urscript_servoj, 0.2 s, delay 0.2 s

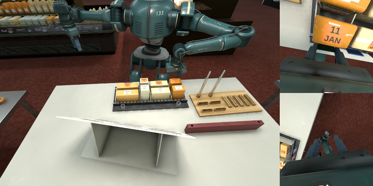R joints 116 95 -94 122 -80 109 -115, 300 -422 231, 0 1 -100, -59 -81 -1, 49. L joints 87 58 -105 137 76 -79 95, 299 194 57, 0 0 -100, 25 -97 0, 53. Torso joints 416. Base. Camera 947 125 595, -67 -16 -73, -21 98 -2
servoj([2.0260, 1.6644, -1.6478, 2.1292, -1.3946, 1.9065, -2.0121]) # right
rq_move(142) # right
servoj([1.5199, 1.0055, -1.8396, 2.3835, 1.3243, -1.3781, 1.6586]) # left
rq_move(132) # left
set_torso([0.416])
set_base([0.000, 0.000, 0.0000])

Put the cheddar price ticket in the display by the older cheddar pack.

servoj([1.4958, 0.9995, -1.8527, 2.3808, 1.2860, -1.3645, 1.6692]) # left
rq_move(142) # left
set_base([0.000, 0.000, -0.0001])
